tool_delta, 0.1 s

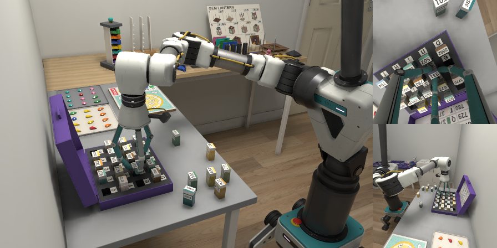R -128 540 703, -3 100 2, -58 0 -81, 20, tips 0 -16 200, 14 8 199, -15 9 200. Base. Camera 594, 1 49 87, 100 -3 0

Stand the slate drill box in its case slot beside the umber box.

R500500500500500500502t500499499i501501499m500500500 B500500500
